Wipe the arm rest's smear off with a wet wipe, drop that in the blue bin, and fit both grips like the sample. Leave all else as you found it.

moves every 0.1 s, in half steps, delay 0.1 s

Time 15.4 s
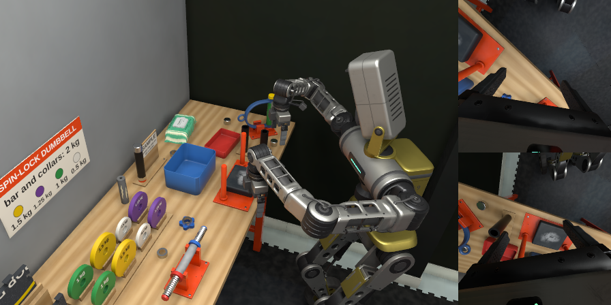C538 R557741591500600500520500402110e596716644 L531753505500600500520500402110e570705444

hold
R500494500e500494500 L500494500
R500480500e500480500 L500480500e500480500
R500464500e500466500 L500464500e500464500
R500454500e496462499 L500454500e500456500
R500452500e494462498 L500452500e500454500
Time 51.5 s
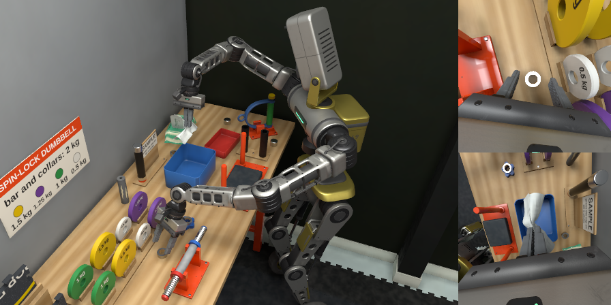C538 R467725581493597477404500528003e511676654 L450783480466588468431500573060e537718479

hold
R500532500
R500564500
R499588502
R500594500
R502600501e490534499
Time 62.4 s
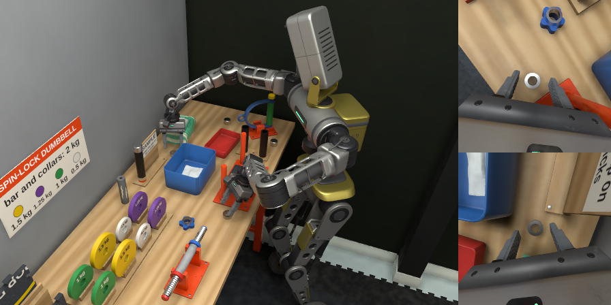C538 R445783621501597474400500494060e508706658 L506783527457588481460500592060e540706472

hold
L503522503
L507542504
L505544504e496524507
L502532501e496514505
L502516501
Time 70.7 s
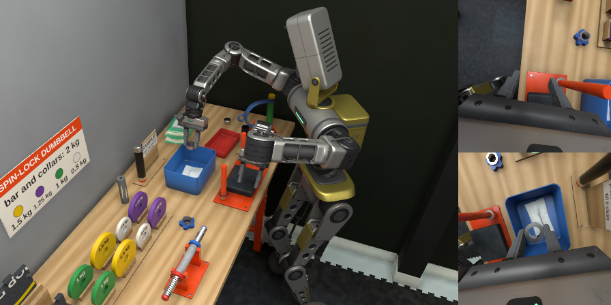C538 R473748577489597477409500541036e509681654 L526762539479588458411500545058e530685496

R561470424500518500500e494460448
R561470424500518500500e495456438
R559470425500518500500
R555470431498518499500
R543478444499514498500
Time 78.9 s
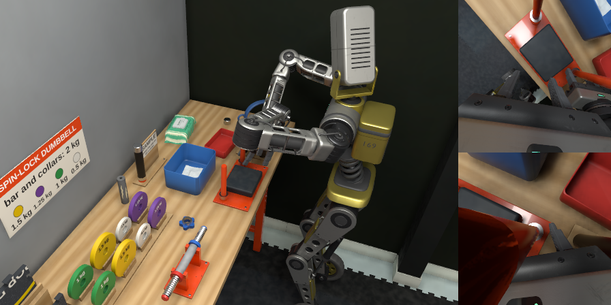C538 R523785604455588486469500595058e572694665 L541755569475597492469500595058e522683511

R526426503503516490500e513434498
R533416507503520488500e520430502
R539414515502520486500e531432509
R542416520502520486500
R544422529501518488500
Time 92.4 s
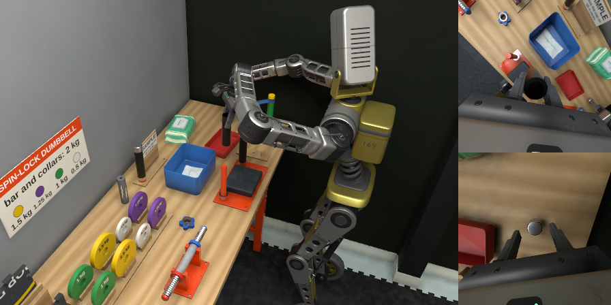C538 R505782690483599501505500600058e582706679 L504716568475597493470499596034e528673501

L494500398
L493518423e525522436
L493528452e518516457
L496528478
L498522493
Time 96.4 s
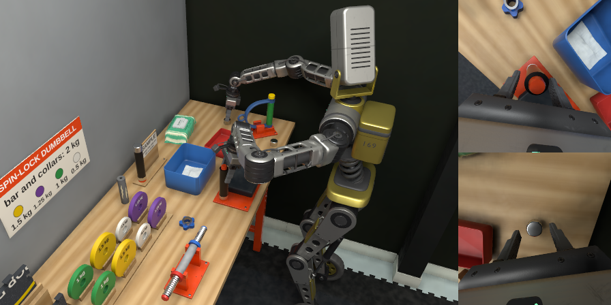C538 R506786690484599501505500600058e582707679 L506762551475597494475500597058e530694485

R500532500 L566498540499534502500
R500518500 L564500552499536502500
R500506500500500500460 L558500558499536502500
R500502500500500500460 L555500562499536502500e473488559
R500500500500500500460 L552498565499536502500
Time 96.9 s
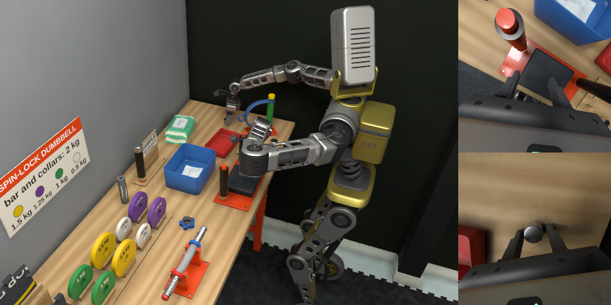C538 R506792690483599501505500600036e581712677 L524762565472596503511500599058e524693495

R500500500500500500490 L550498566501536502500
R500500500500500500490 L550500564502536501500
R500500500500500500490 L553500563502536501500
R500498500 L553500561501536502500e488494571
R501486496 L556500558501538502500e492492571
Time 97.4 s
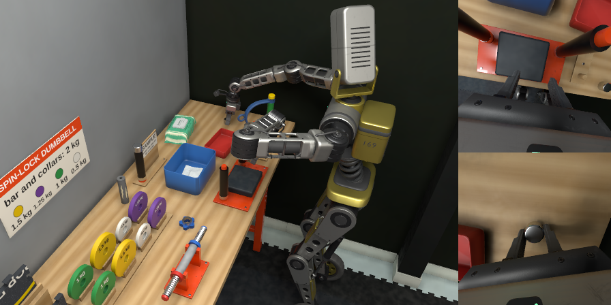C538 R506792690483599501505500600036e581712676 L537762581473595512541500591058e520692510

R501472488 L557498556501538502500
R501456467e509456513 L560498553502536501500
R503446445 L560500551502536501500
R508438429 L563502549502536501500
R510436422500500500500 L565502548502536501500
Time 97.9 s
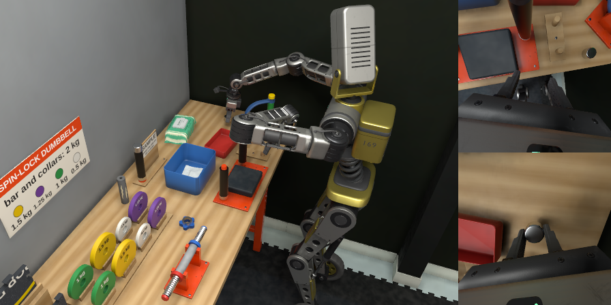C538 R506782681483599501505500600036e583704679 L553762596477595522570500572058e519691529

R511434420 L564500545502536501500
R511434420 L559500542502534501500
R512434420 L546500534502526501500e513496548
R512434420 L533500524502518501500
R515434419 L518500511502510501500
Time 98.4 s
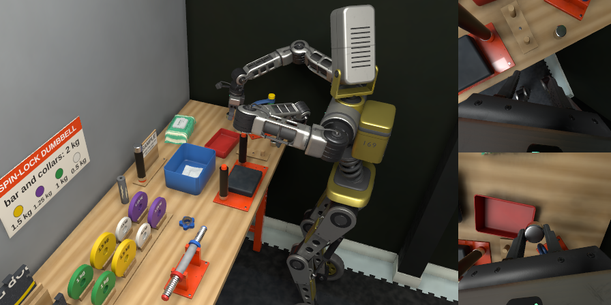C538 R509762657483598501505500600036e584687679 L569762607484594529588500547058e523692548

R517434420e496450478
R517436420
R519438418
R522442417
R523446413 L500500500
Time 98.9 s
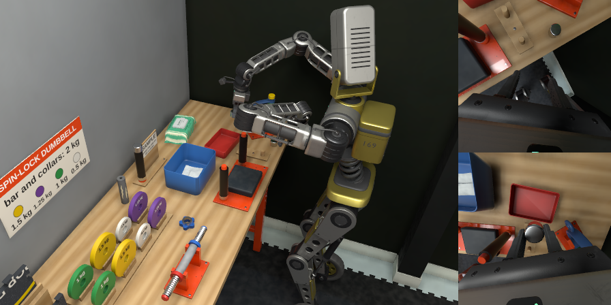C538 R514746637483599501505500600036e583677674 L570762607484594530589500546058e523692548

R526454410
R526464408
R527482406
R524500409
R517516432
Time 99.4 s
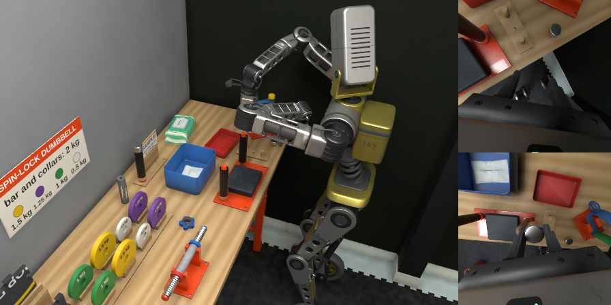C538 R521737612483599501505500600036e580668664 L570762607484594530589500546058e523692548

R512528460
R505530483
R500522494e494502492
R500512500
R500504500
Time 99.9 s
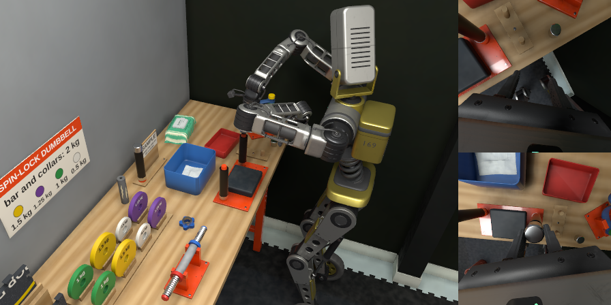C538 R523743604483599501505500600036e576669658 L570762607484594530589500546058e523692548

hold
hold
R502508501
R504518501
R504522501
R500520500
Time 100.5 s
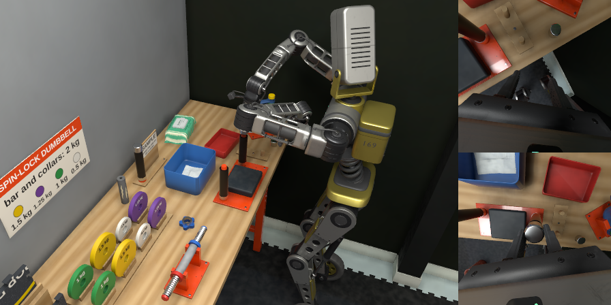C538 R523746604483599501505500600036e575669658 L570762607484594530589500546058e523692548

R500512500
hold
hold
hold
R500512500
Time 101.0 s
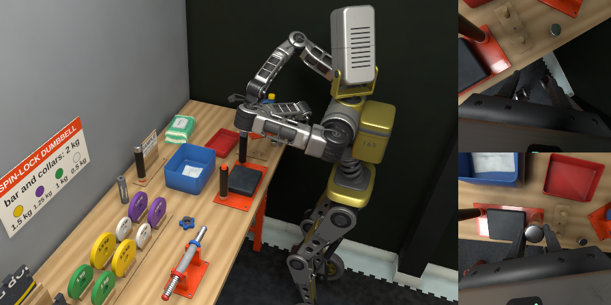C538 R523748604483599501505500600036e575671658 L570762607484594530589500546058e523692548

R500524500
R500530500
R499538502
R501540502
R501534502501500496500
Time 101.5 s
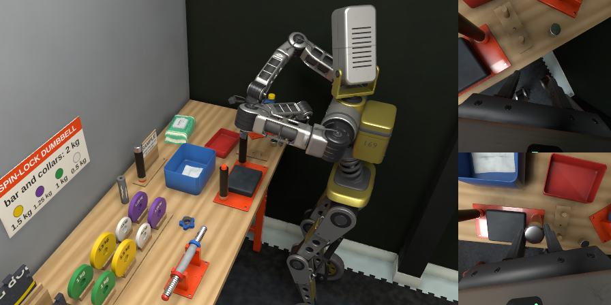C538 R523751604481598500504500600036e574672658 L570762607484594530589500546058e523692548

L498500501
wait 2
R502522501
R502516501
R502510501
R501506502
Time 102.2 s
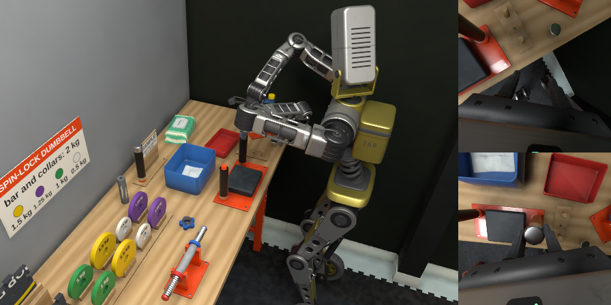C538 R523751604482598501504500600035e574672657 L570762607484594530589500546058e523692548

R501500502
R502496501
R502494501
hold
hold
R501496502500500500523
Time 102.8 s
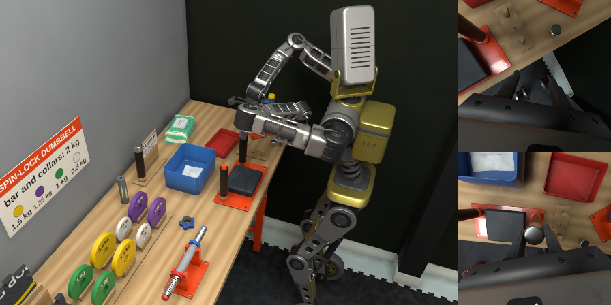C538 R523751604483598501504500600035e574672657 L569762607484594530589500546058e523692548

R501498502
R500500500 Le497524497
Le495550495
Le494560492
Le496560491
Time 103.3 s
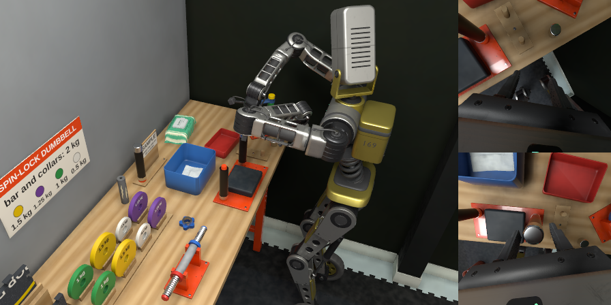C538 R523751604483599501504500600058e574672658 L570762607484594530589500546058e522700547

L498502506500500500503e501554496
L494506529e507538512
L488510557e512516531
L483516580
R500496500 L480522592
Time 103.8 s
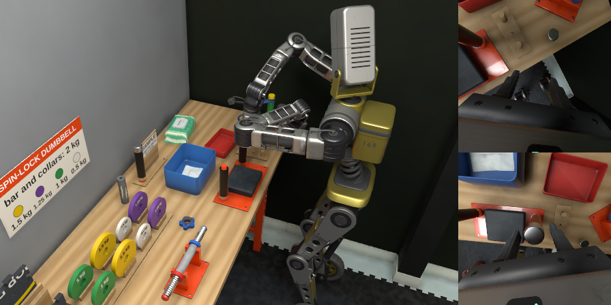C538 R523751604483598501504500600058e574672658 L568763616484594530589500546061e524709552

R498472499 L481530594
R494446500 L482536591
R490426507 L482544584e534538547
R486414513 L483550574e534540541
R480412519 L488548555e527526531
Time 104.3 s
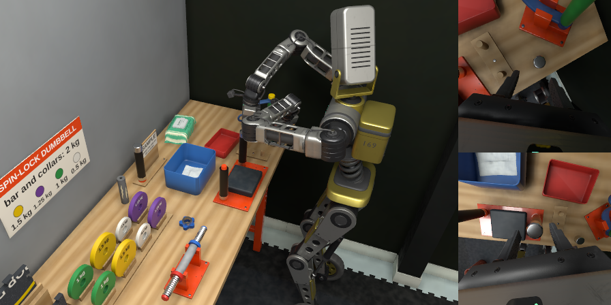C538 R522741605483598501504500600058e576668658 L563772638484594529589500546061e531714563

R476412524 L492538535e519518520
R475414528 L498528516
R475416530 L499522504
R475418530 L500512500
R476426524
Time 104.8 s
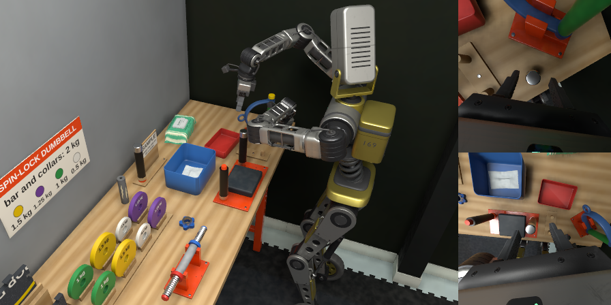C538 R516717612483599500504500600058e580662658 L562781647484594530589500546061e535720568

R482442518
R487462511
R492482506
hold
hold
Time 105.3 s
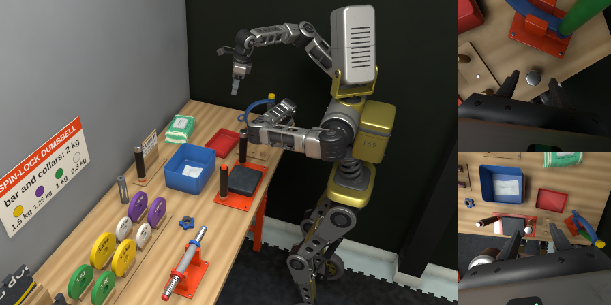C538 R511703616483599500504500600058e580659655 L561782646484594530589500546061e535720568

L502504501
R500500500 L502526501
L503546503
L501546502
L502534501
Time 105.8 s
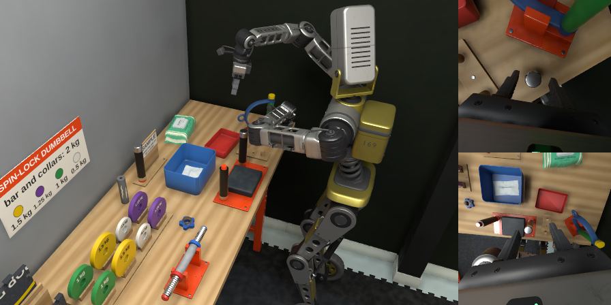C538 R511703616483598501504500600058e581659655 L562787647484594530589500546061e537722568

L500518500
hold
hold
L500498500500500500460
L500498500500500500460
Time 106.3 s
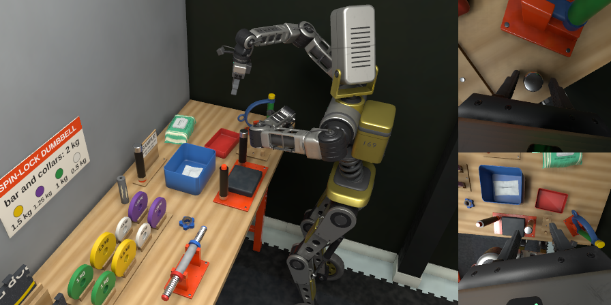C538 R511703616483598501504500600058e581659655 L562792647484594530589500546061e538725568

L500500500500500500460
L500500500500500500490
L501496498500500500490
L498474493500500500490
L490450483
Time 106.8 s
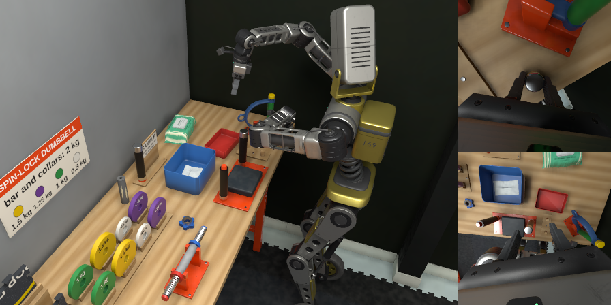C538 R511703616483598501504500600058e581659655 L562789646484594530589500546036e537724567

L482438455
L472436432
L463440419
L460446414
L459448411
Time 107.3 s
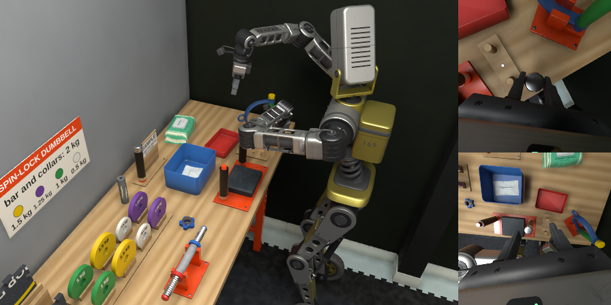C538 R511703616483598500504500600058e581659655 L554773629484594531589500546036e525715551

L459450411
L457448411e474458403
L454448412
L454448414
L451450415
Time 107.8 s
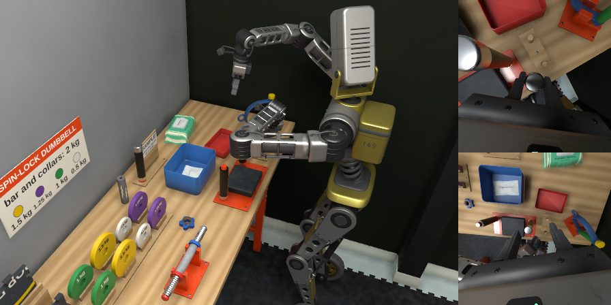C538 R511703616483598501504500600058e581660655 L543760607484594531589500546036e519707529

L449450417
L447450416
L447450416
L445452418e536474402
L442456419
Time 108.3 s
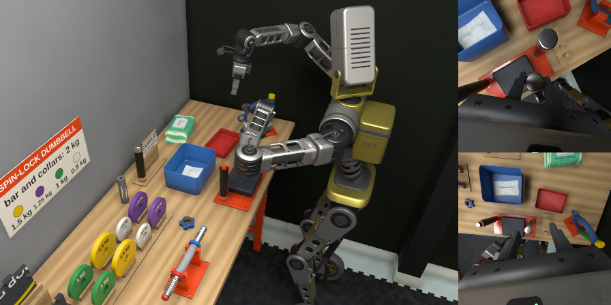C538 R511703616483598501504500600058e581660655 L529746584484594530589500546036e522700500

L440460418
L438464418
L434470417
L434484419
L439498422
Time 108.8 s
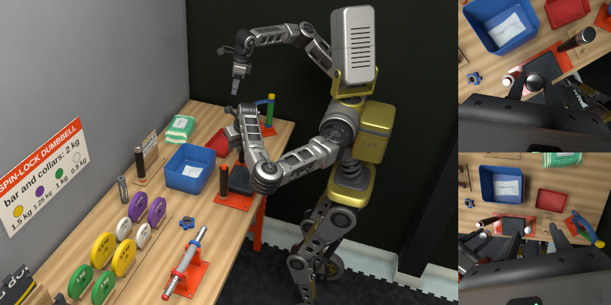C538 R511703616483598501504500600058e581659655 L510737560485594530589499546036e537698475

L454516441499500502500
L473530465
L487532486
L497524497
L500512500
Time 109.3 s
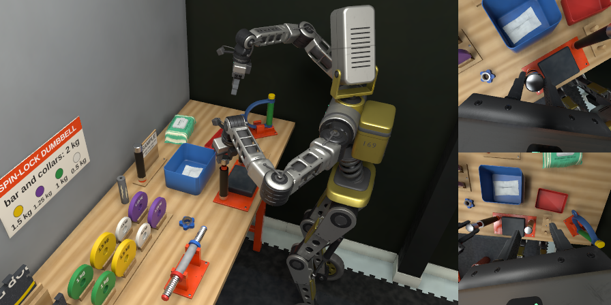C538 R511703616483598501504500600058e581659655 L503742551484594530589500546036e542700469

hold
hold
hold
L499508504
L501516504
L501520504
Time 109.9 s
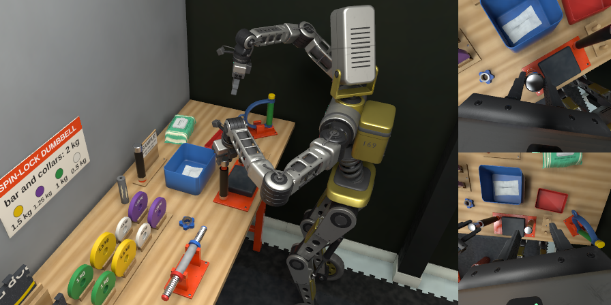C538 R511703616483598501504500600058e581659655 L503744551484594530589500546036e542701469

L499520502
L500522500
L501532498
L501542498
L502534501
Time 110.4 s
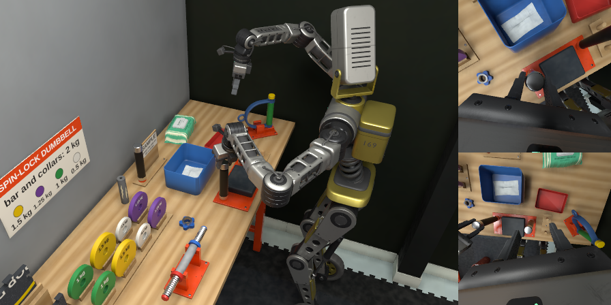C538 R511703616483598501504500600058e581659655 L503750551483594530589501546036e542702469

L502530501
hold
hold
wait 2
L501524502
L501518502
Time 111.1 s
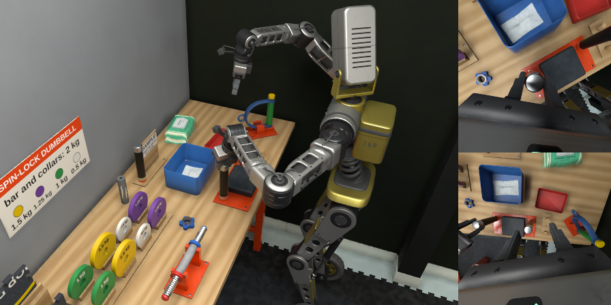C538 R512703616482598501504500600058e581659655 L503750551482593531588501547036e542702469

L501512502
L501506502
L501500502
L501496502
hold
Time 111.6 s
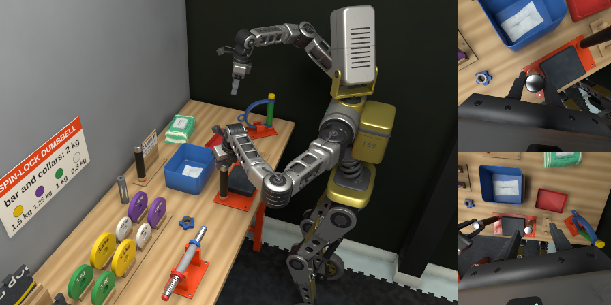C538 R511703616483598501504500600058e581660655 L503750551483594530588501547036e542703469

hold
L501498502501500498522
L501500502
Le502492499
hold
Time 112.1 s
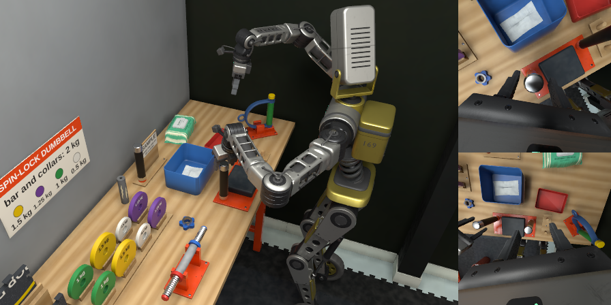C538 R512703616483598501504500600058e581659655 L503750552484594530588500547058e542702470

hold
L501496498
L504480493
L507460483
L511442476
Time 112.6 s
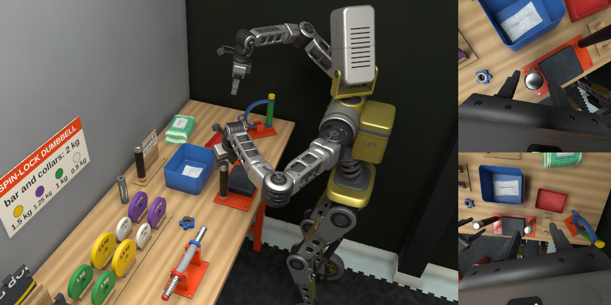C538 R511703616483598501504500600058e581659655 L504746550484594530588500547058e543701468

L517430471
L520432468
L518440468
L514454473
L510470480
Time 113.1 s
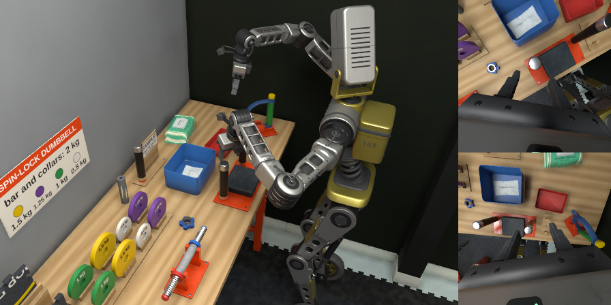C538 R511703616483598501504500600058e581659655 L508730542484594530588500547058e548698464

L507486491
L502496499
L500500500
hold
hold
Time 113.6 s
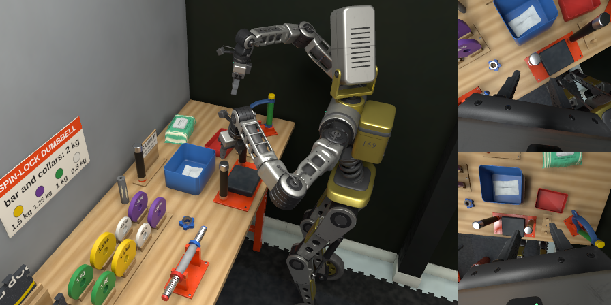C538 R511703616483598501504500600058e581659655 L509727541484594530589500547058e549698463

hold
hold
hold
hold
hold
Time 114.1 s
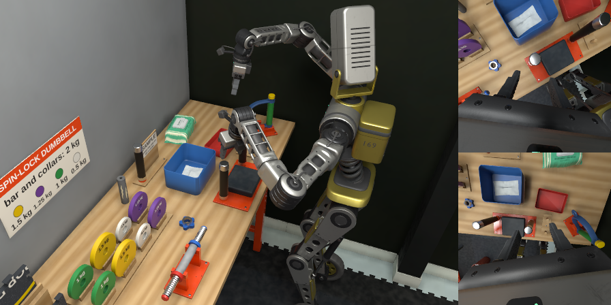C538 R511703616483598501504500600058e581659655 L509727541484594530589500547058e549698463

done
